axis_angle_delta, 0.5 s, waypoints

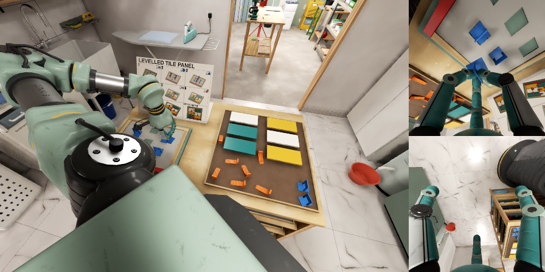R 345 -476 267, 0 0 -100, 0 100 0, 142, tips 0 -82 147, 71 41 147, -71 41 147. L 243 506 113, 8 0 -100, -39 92 -3, 1, tips 0 10 147, 6 -4 146, -7 -4 146. Base. Head 50 50. Camera 73 59 641, 42 49 -77, 76 -65 0

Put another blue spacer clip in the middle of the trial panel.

right position: 0.0 0.0 0.0; rotation: -0.12 0.98 0.15 0.1
left position: -6.9 9.5 -3.2; rotation: -0.08 -0.07 0.99 12.2; gripper: 0.0; thumb: 0.0 -0.9 -0.5; index: -0.7 0.8 -0.6; middle: 0.7 0.8 -0.5
base: 0.0 0.0 0.0
head: -0.1 0.0
